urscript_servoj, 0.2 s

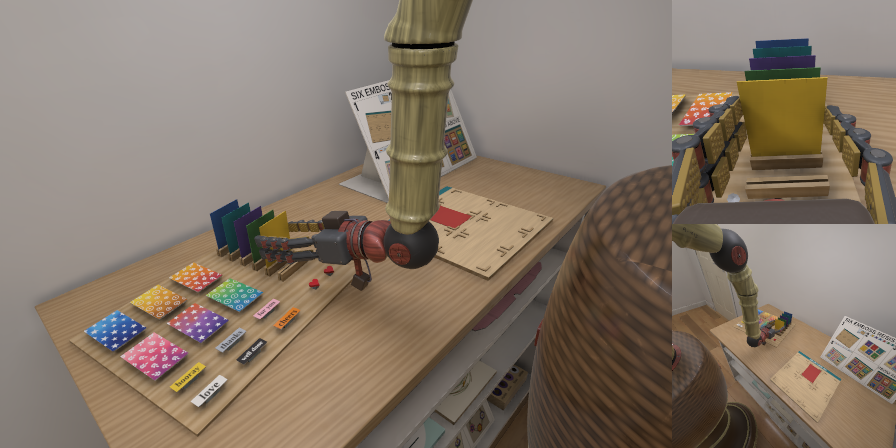R joints 4 37 74 68 -13 -74 0, 679 19 79, 95 16 -25, 16 -99 0, 76. Torso joints 412. Base. Camera 119 435 489, 61 -62 -49, -73 -68 -5
servoj([0.0657, 0.6460, 1.2842, 1.1894, -0.2288, -1.2987, 0.0068])
rq_move(109)
set_torso([0.412])
set_base([0.000, 0.000, 0.0000])

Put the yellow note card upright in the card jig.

servoj([0.0740, 0.5239, 1.2837, 1.2929, -0.2281, -1.2435, 0.0045])
rq_move(114)
set_base([0.000, 0.000, 0.0001])
